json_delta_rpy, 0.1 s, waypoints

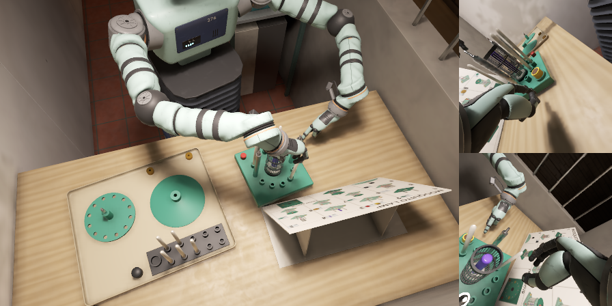R 645 -3 233, 0 -1 -100, 43 90 0, 22, tips 13 22 104, 20 57 105, 6 57 105. L 546 208 49, 0 0 -100, -18 98 0, 0, tips 28 -65 79, 24 -93 102, 5 -34 54. Base. Camera 905 -325 1000, -41 22 -89, 49 87 -1

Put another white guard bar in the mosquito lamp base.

{"right": {"position": {"x": 11.8, "y": -73.9, "z": -8.6}, "rotation": {"roll": 0.0, "pitch": 0.0, "yaw": -9.9}, "thumb": {"thumb_x": -0.1, "thumb_y": -0.3, "thumb_z": 0.0}, "index": {"index_x": 0.0, "index_y": 0.1, "index_z": 0.0}, "middle": {"middle_x": 0.0, "middle_y": -0.2, "middle_z": 0.0}}, "left": {"position": {"x": 0.4, "y": -1.1, "z": -0.1}, "rotation": {"roll": 0.0, "pitch": -0.2, "yaw": -0.1}, "thumb": {"thumb_x": 0.0, "thumb_y": 0.1, "thumb_z": 0.0}, "index": {"index_x": 0.1, "index_y": 0.9, "index_z": -0.1}, "middle": {"middle_x": 0.1, "middle_y": 0.4, "middle_z": 0.7}}, "base": {"forward": 0.2, "left": 0.7, "turn_left": 0.0}}
